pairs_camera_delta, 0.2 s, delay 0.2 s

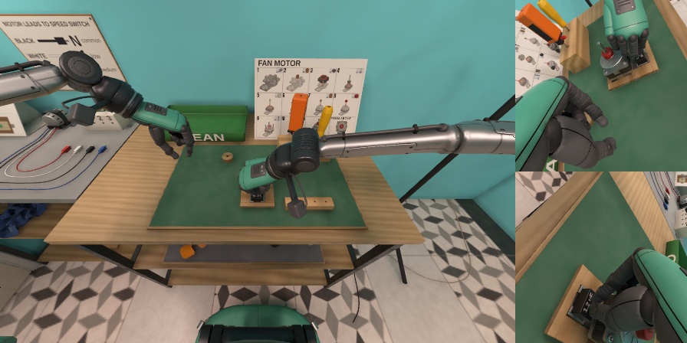R -3 58 488, 8 42 91, -100 2 8, 0, tips 15 40 124, 17 51 125, 7 44 68, -10 41 60, -21 41 54. L -199 -47 449, 0 67 74, -97 19 -17, 7, tips 15 -31 125, 16 -62 126, 7 -44 74, -10 -40 66, -22 -39 60. Base. Head 0 39. Camera 453, 0 -67 -74

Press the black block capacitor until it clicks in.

R: position x=+1 y=+15 z=+20 rotation rx=-0.1 ry=+0.2 rz=-0.1 thumb thumb_x=+1 thumb_y=+10 thumb_z=-4 index index_x=+1 index_y=-8 index_z=-4 middle middle_x=+0 middle_y=+0 middle_z=+1 ring ring_x=+0 ring_y=+0 ring_z=+1 little little_x=+0 little_y=-1 little_z=+1 | L: position x=+0 y=+0 z=+0 grip=+1 thumb thumb_x=+0 thumb_y=+1 thumb_z=+0 index index_x=+0 index_y=+0 index_z=+0 middle middle_x=+0 middle_y=+0 middle_z=-1 ring ring_x=+0 ring_y=+0 ring_z=+0 little little_x=+0 little_y=+0 little_z=+0 | base forward=+0 left=+0 turn_left=+0.0
